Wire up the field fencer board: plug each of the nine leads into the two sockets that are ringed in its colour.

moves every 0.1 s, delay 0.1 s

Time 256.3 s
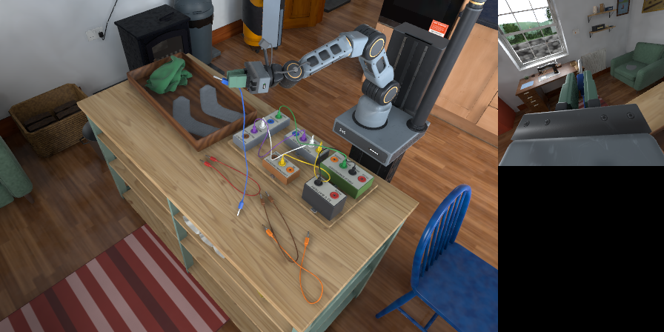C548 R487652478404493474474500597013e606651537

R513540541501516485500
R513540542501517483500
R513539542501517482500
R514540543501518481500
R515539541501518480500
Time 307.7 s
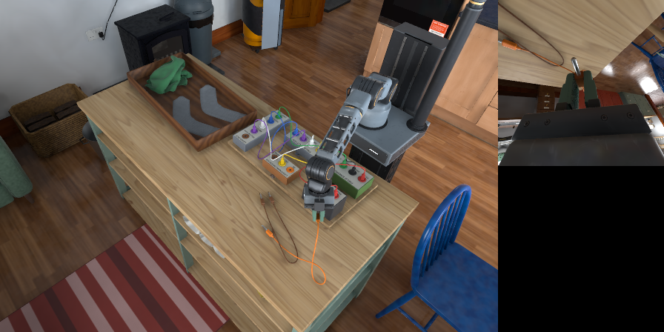C548 R564750422508596473599489488013e604680503

R538469514501513501500
R542475517501514501500
R543480518501514502500
R544489519501515502500
R544501519501515501500
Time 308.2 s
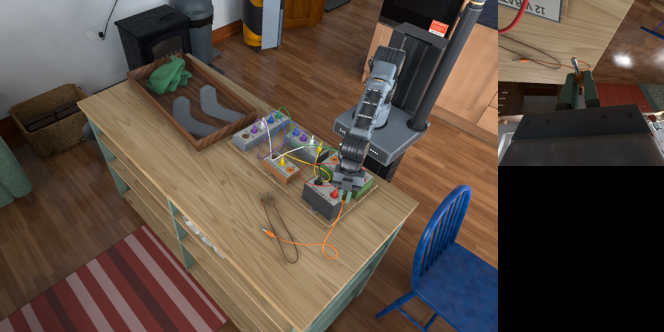C548 R585736431497596474593493463013e619658514

R541516518501514501500
R537529517501513501500
R534536515501512501500
R532538515501511501500
R532538515501511501500
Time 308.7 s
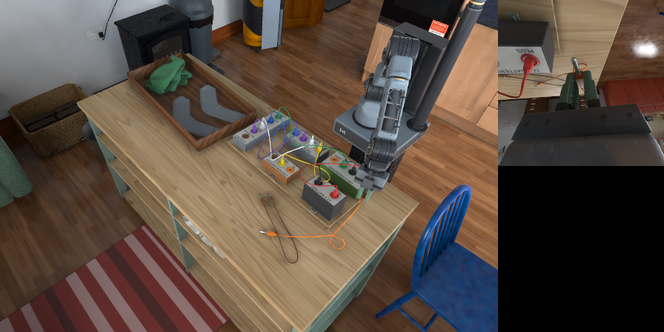C548 R606748440489597477581496441013e630651519

R531538515501511501500
R532538515501511501500
R532538515500511501500
R531538515500510501500
R528540514501509500500
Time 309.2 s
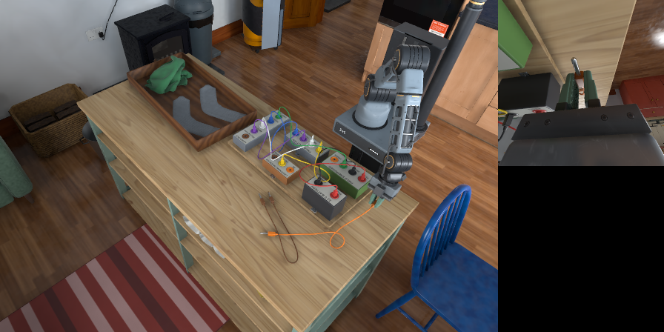C548 R623769448482597482568499426013e637655513

R521544511501507500500
R513545507500505500500
R506530503
R502512501500501500510
R500501501500500500507
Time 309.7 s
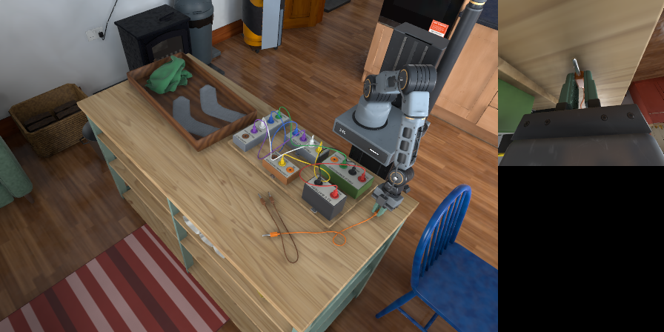C548 R631789452479597484561500420013e642666501

hold
hold
hold
hold
R499500500501501499500
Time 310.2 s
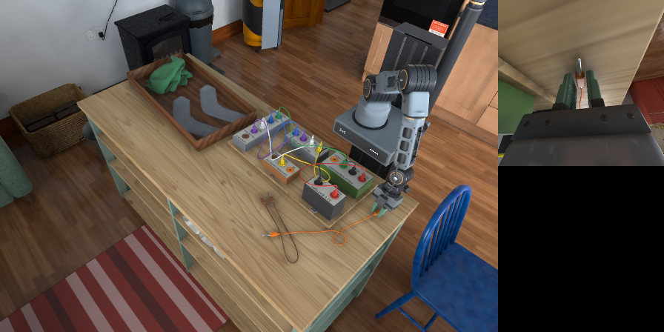C548 R631789453479597484561500420020e642666501

R499501500504501495500
R499503500508500490500
R499503500510499488500
R500501500512500485500
R501500500513500482500
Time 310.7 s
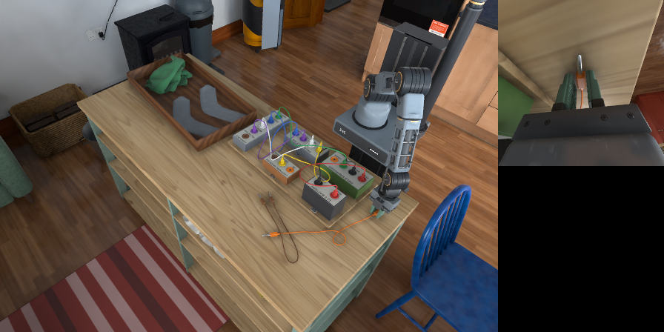C548 R631790453494600496560501420020e638667500

R501498500514500479500
R501497500515500479500
R501496500515500480500
R500496500515499480500
R500496501515500480500
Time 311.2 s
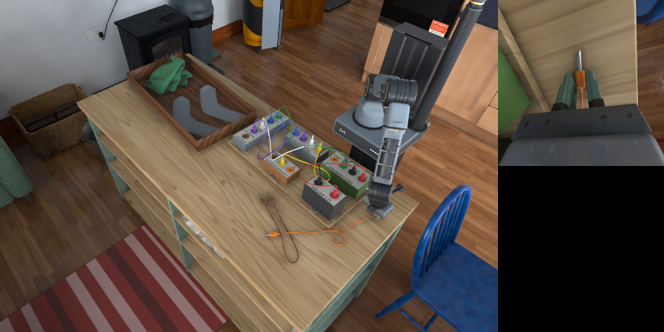C548 R631788453530593523560500420020e629676495

R500497501515500480500
R500497501515500480500
R500498501515500480500
R501498501514500482500
R501498501513500484500
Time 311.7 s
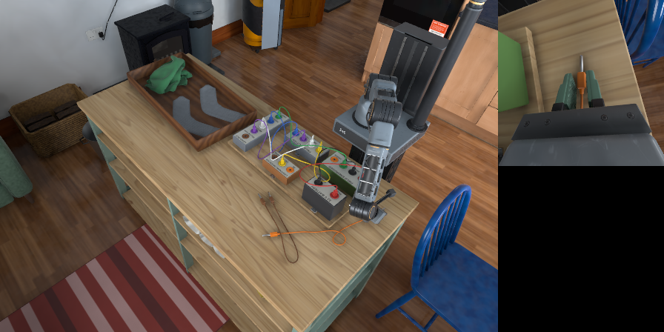C548 R631787453560566545560499420020e620693489

R501499501509500489500
R500500501505500494500
R500499501502500497500
R500500500501500498500
hold
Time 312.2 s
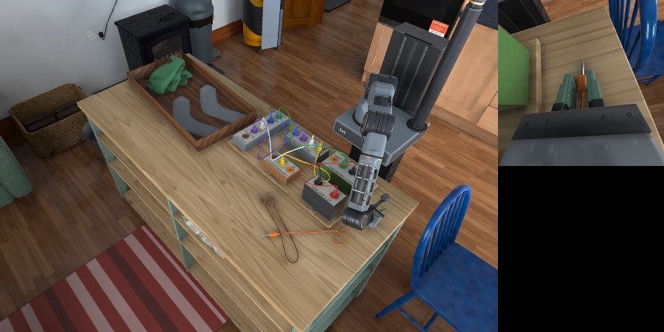C548 R632786453569551552560500420020e618704487

R500500500
hold
hold
R501503501
R501506501500500500480
hold
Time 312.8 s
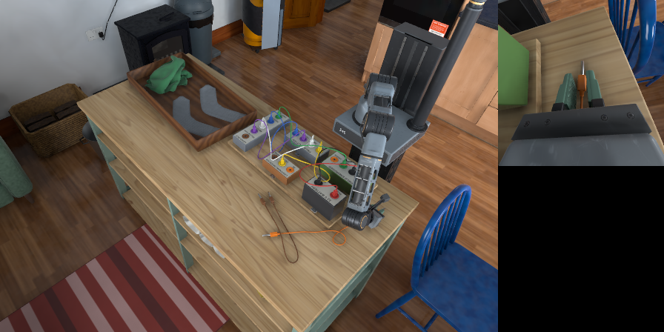C548 R632786453569550552560500420020e618705487

hold
hold
hold
hold
hold
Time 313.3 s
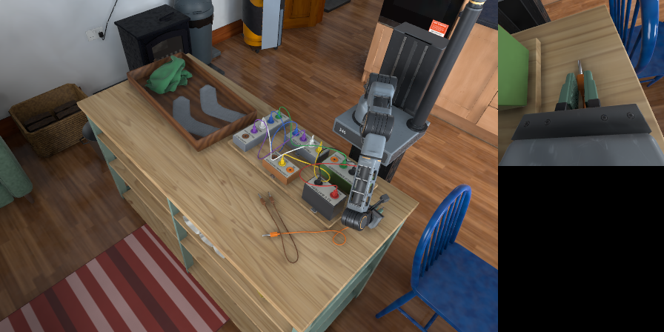C548 R632787453569550552560500420013e617705487

hold
R501480498498500501500
R499457497496501501500
R494445496492501501500
R488446494489502500500
R481451488485504499500
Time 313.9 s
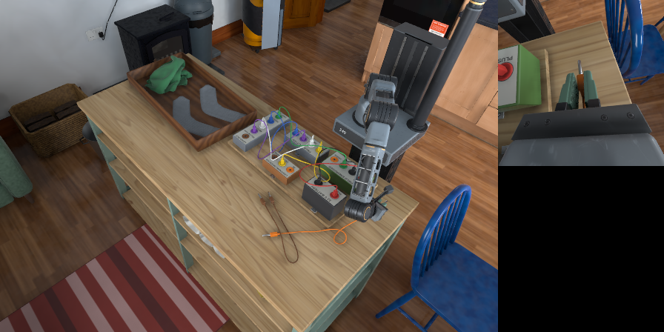C548 R631773452569554548559496420013e618692490

R474455483481505499500
R469459480478506499500
R467461479476506499500
R465461478475505500500
R466463478474504502500
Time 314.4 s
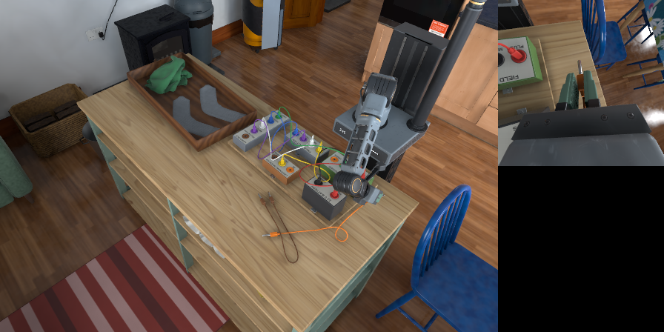C548 R617748443573565519552465422013e613675501

R467463478473503503500
R468464480473502503500
R468465480473502504500
R469466480473502506500
R470466481474501507500
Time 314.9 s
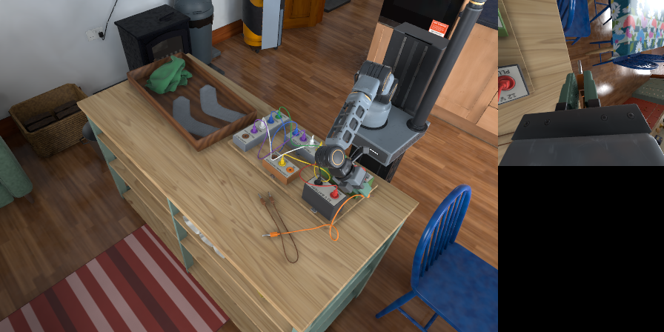C548 R599728432570569481551434445013e608668509

R470465481474501508500
R470465482474501510500
R471463483475501511500
R475460485475501512500
R479457487475501513500
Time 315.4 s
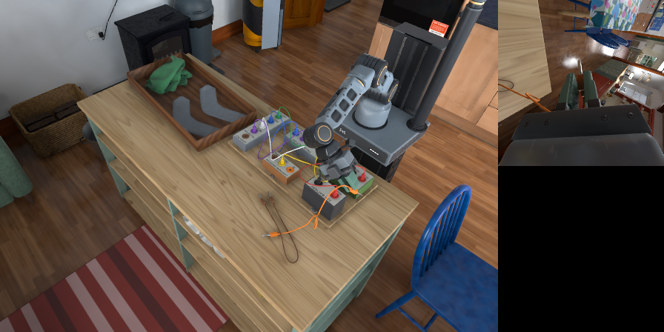C548 R582709422558562448562425479013e605666514

R484452490476501514500
R488447492477501515500
R490446493478502515500
R491444494478503515500
R492443495479503516500
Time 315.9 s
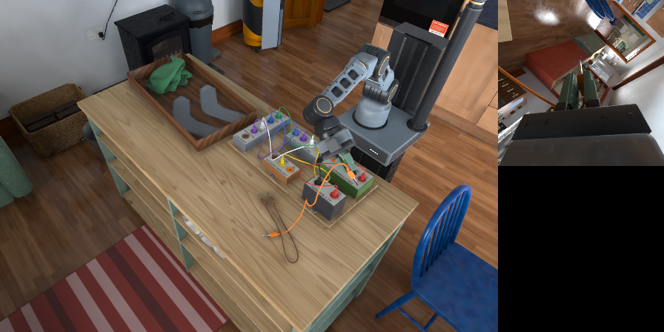C548 R574683416542547422581441509013e608659520

R492443495479503516500
R491443495480504516500
R491443495481505515500
R492443496482506514500
R490444497483507514500
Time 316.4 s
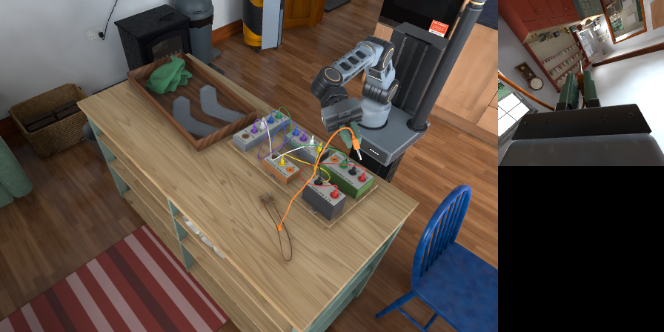C548 R569652413526524406595474519013e611655524

R483448502485509512500
R477454506487511509500
R484472505492508505500
R494490502
hold
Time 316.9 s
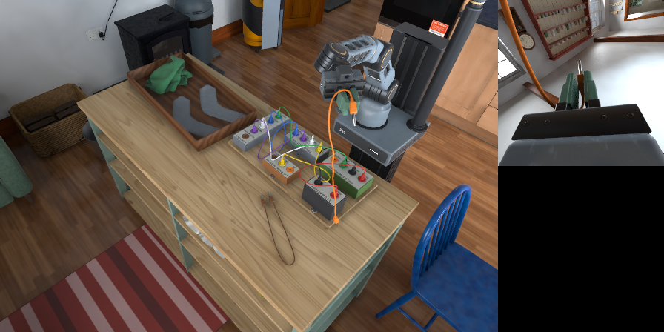C548 R561627414508503400600496508013e609656524

hold
hold
hold
hold
hold
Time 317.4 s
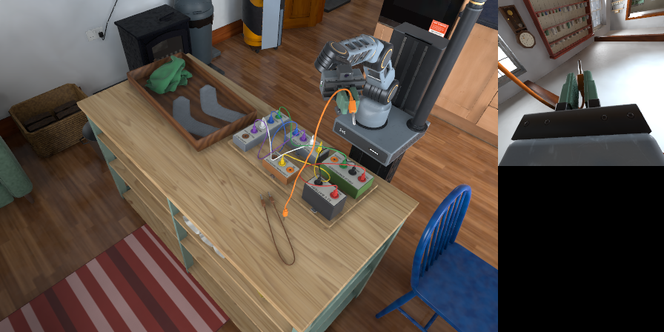C548 R561627414508503400600496507013e609656524

hold
R479502512500507499500
R458504524500515497500
R450507531501518497500
R451511531502518497500
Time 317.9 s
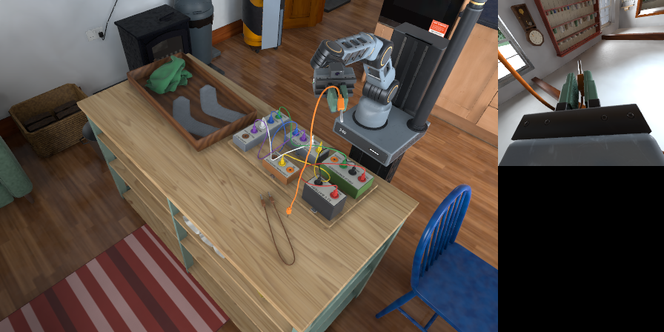C548 R552628419497503400600494497013e609654527

R452513530501518497500
R452513530501518498500
R452513531501518499500
R452513531501517500500
R452513531501517500500
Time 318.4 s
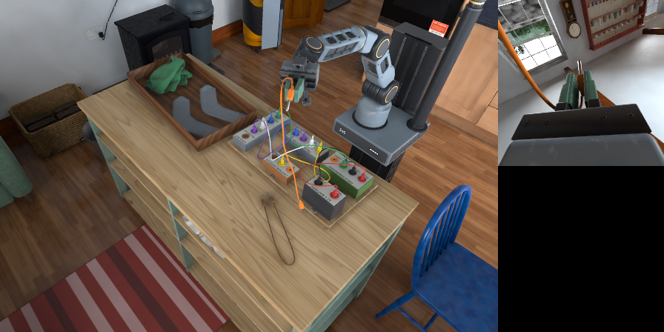C548 R526635436465506407593490464013e608651534

R452513531501517500500
R453512531500516501500
R454512531500515502500
R453512531501514503500
R454512531501513503500
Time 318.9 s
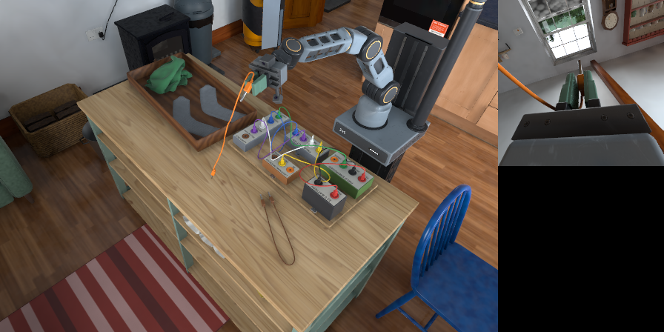C548 R500642453439506421578492438013e602654536

R453513532501513503500
R456515532501512503500
R469522533504509500500
R486530533508507497500
R512534527513502494500
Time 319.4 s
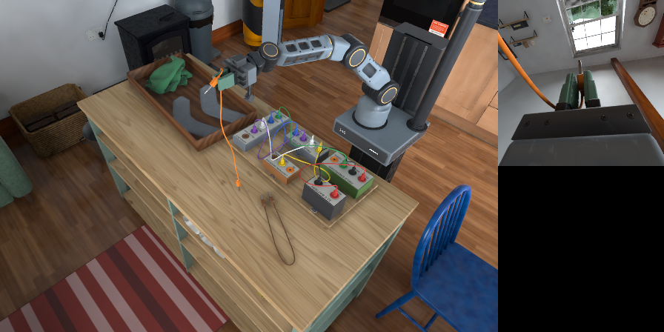C548 R477650470423506436564498423013e592661537

R533537519516498493500
R543538514518495494500
R546538513519492495500
R545537512520489497500
R545537512521487499500
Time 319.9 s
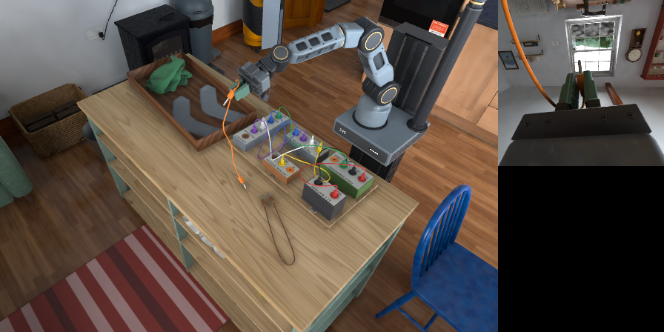C548 R492669481427531439567514427013e606648545

R545537512522485500500
R546537512522484500500
R545535512521482501500
R545535512520480502500
R544535513520479502500
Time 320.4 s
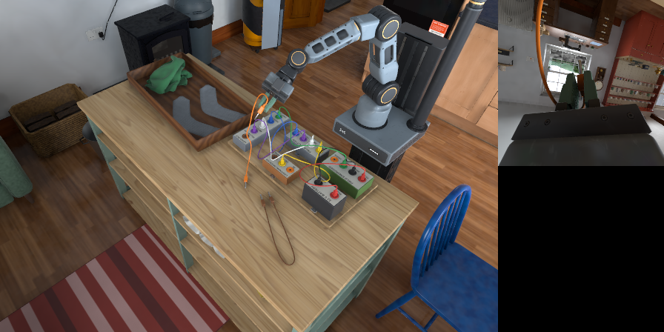C548 R516688488444554438583537458013e620642551

R543534512518479502500
R544534512517477501500
R545534512516476501500
R545534513515476500500
R545534513514476499500
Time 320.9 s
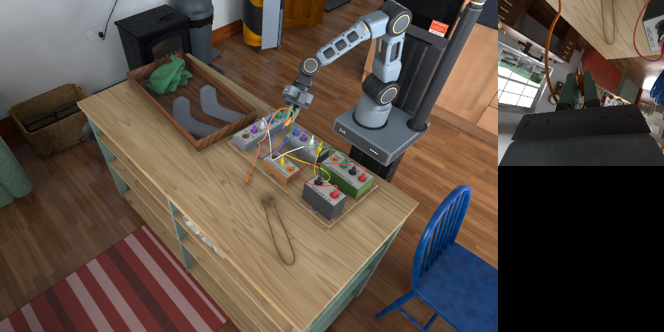C548 R540707495466572440588547507013e629639555

R546535513513475498500
R546534513511476497500
R547535513509478496500
R546534514508479494500
R545534514507481492500
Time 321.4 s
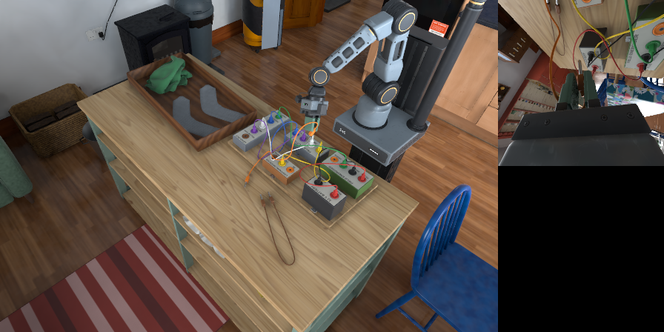C548 R564725502493585448576538553013e634639557

R545535514507483490500
R543537513507486488500
R538538512507490486500
R527539509507494486500
R516538505507497486500
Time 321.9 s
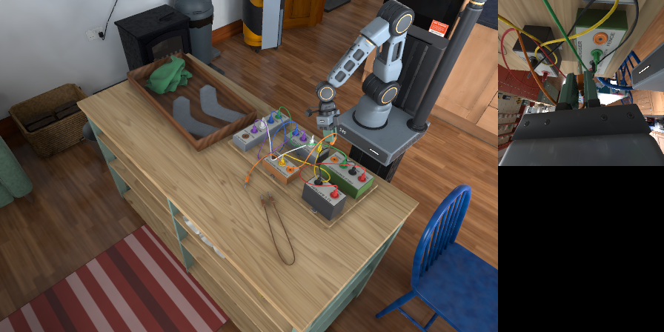C548 R588745509524589461563516576013e629640554

R509529503505499490500
R504516502503500494500
R503507502
hold
hold
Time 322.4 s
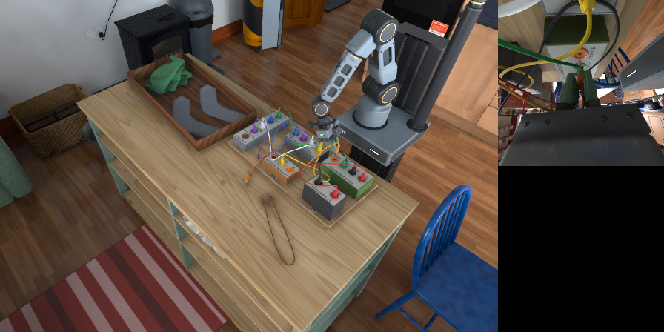C548 R593758511539587469562500579013e616644548

hold
hold
R500501492500500499500
R499502486500500498500
R499506489500500498500
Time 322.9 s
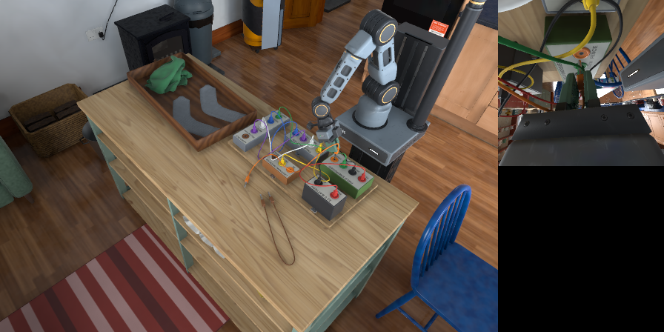C548 R593758509540586469562499579013e615644547

R500508496
R500506500
R500502501
R501501504
R502500507
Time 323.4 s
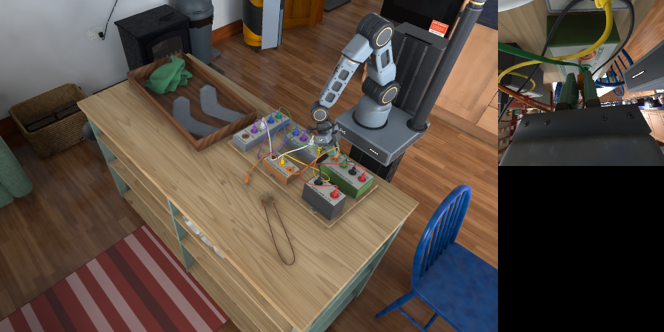C548 R593761507541586469562499579013e612646544

R502500509
R502500509
hold
hold
R500501500
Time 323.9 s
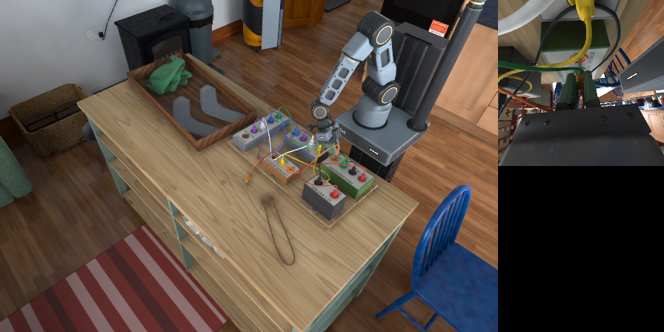C548 R593761511541586469562499578013e613645546

R500502500
R500506501
R500510501
R500507500
hold
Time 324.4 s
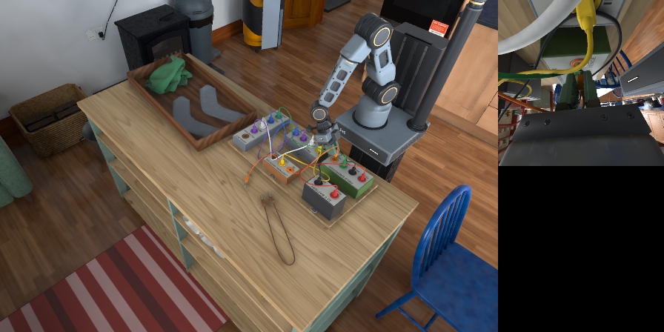C548 R593764511541586469562499578013e611646545

hold
R500500500500500500510
R500500500500500500508
hold
hold
R501500500
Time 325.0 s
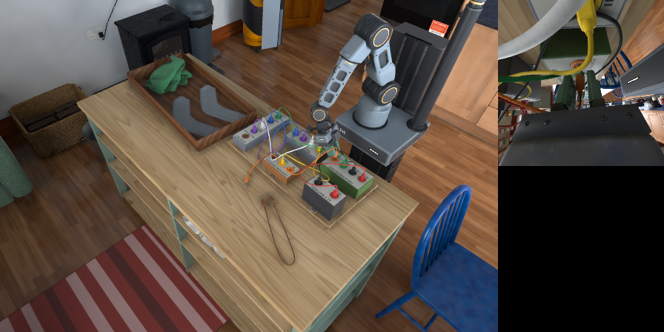C548 R593764511541586469562499578023e610647545

R503498498
R506496495
R508494494
R507494494
R504497497
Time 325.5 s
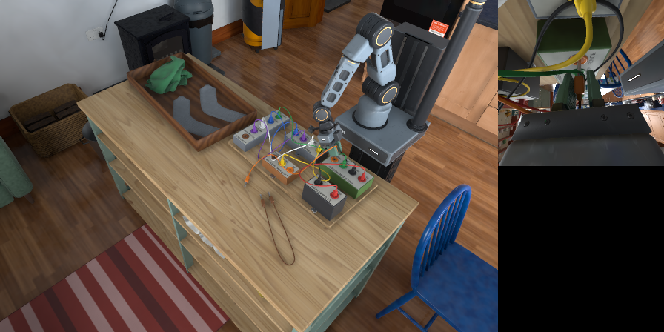C548 R596762509541586469562499578021e613646545

R501499499
hold
R500500500500500500479
hold
R500500500
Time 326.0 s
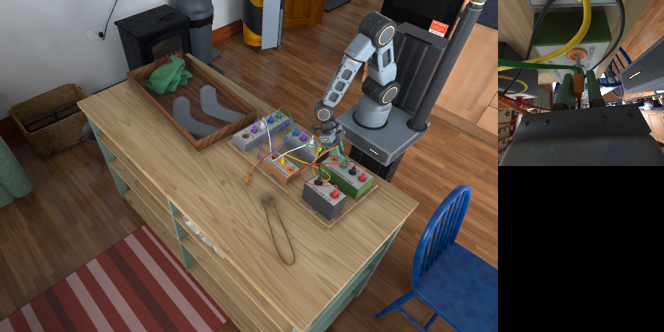C548 R597761508541586469562499578021e614645545

hold
hold
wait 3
R498495498
R495492494
R490494488
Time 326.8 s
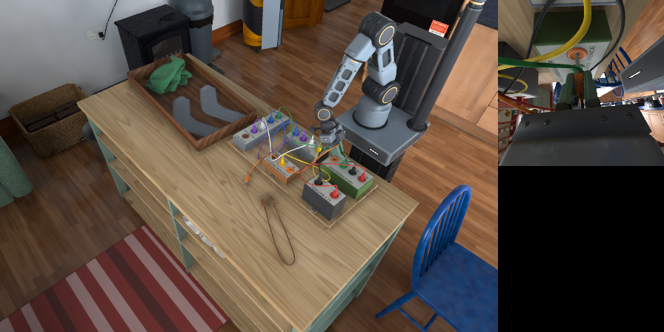C548 R596760508541586469562499578013e614645545

R487499485
R490506489
R495511494
R499508498
R501504501
